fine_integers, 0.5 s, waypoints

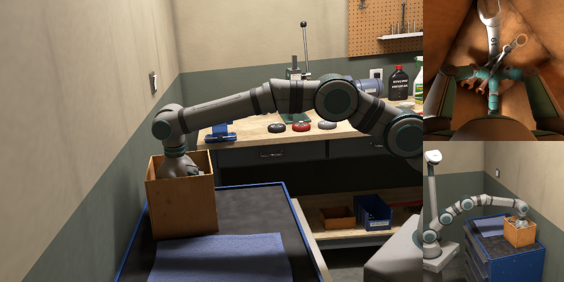R 623 393 977, 2 2 -100, 51 86 3, 6, tips 0 -18 161, 8 5 161, -9 5 161. Camera -219 1008 1504, 71 -64 -29, -69 -72 -10
62291,39271,97744,8347,30163,406,572,0,-1841,16149,773,541,16112,-855,545,16093

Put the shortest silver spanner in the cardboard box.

62296,39271,97718,8347,30149,407,3749,0,-2861,16080,2469,1441,16122,-2468,1438,16085
